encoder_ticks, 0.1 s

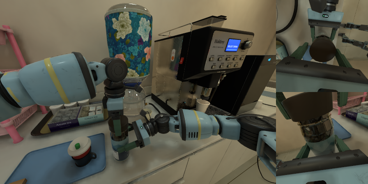R joints 113 47 -98 102 -13 32 -90, 508 -37 88, 1 98 -22, 100 -1 0, 75. L joints 140 2 -92 70 111 -96 -29, 511 -41 183, 0 0 -100, -99 15 0, 90. Torso joints 392. Base. Head -17 22. Camera 208 -27 433, 89 -27 -38, -30 -96 0
3328,2581,932,3213,1904,2415,1019,75,3638,2072,1006,2849,3312,953,1715,90,392,0,0,2048,1853,2300

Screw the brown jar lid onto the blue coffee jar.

3332,2581,930,3213,1902,2414,1021,65,3655,2073,981,2852,3334,971,2033,90,392,0,0,2048,1852,2300
